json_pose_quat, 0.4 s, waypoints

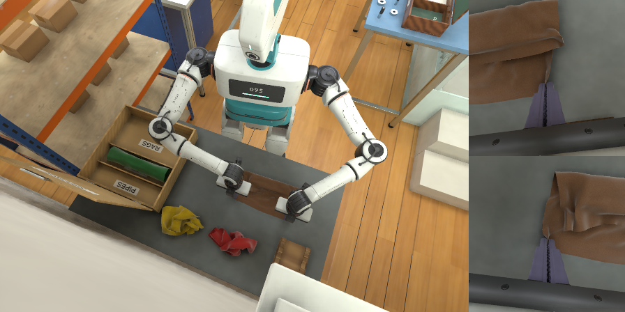R 450 -25 813, 1 0 -100, 18 98 0, 2. L 502 213 813, 1 0 -100, 19 98 0, 3. Base. Camera 771 64 1983, -39 -10 -91, -20 98 -2
{"right": {"position": [0.450, -0.025, 0.813], "rotation": [0.004, 0.093, 0.996, 0.000], "gripper": 0.002}, "left": {"position": [0.502, 0.213, 0.813], "rotation": [0.003, 0.094, 0.996, 0.002], "gripper": 0.003}, "base": [0.000, 0.000, 0.000]}

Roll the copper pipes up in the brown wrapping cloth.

{"right": {"position": [0.450, -0.025, 0.812], "rotation": [-0.002, 0.092, 0.996, 0.001], "gripper": 0.001}, "left": {"position": [0.502, 0.213, 0.811], "rotation": [0.001, 0.095, 0.995, 0.001], "gripper": 0.001}}
